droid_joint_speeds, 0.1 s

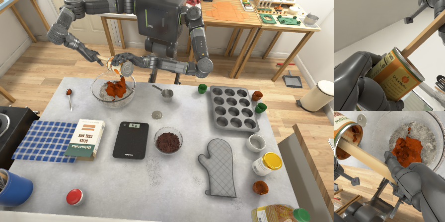R joints 99 41 -96 69 140 -97 50, 437 -159 284, -82 53 -24, 41 24 -88, 0, tips 64 98 76, 23 44 58, 5 45 53, -13 42 47, -28 38 45. L joints 59 31 -76 112 -55 -51 80, 546 -5 306, 97 -21 -14, -5 38 -92, 57, tips 18 -10 124, 20 -85 124, 4 -81 126, -13 -82 121, -27 -86 109. Torso joints 382. Base. Camera 1067 416 865, -55 -17 -82, -35 94 4

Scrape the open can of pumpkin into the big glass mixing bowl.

[-0.04, 0.03, -0.01, 0.13, -0.08, 0.11, -0.01, 1.00, 0.000, 0.000, 0.000, 0.000, 0.000, 0.000, 0.000, 0.000, 0.000, 0.000, 0.000, 0.000, 0.000, 0.000, 0.000, 0.00, 0.00, 0.00, -0.01, 0.00, 0.00, 0.01, 0.55, 0.000, 0.000, 0.000, 0.000, 0.000, 0.000, 0.000, 0.000, 0.000, 0.000, 0.000, 0.000, 0.000, 0.000, 0.000, 0.000, 0.000, 0.000, 0.00]
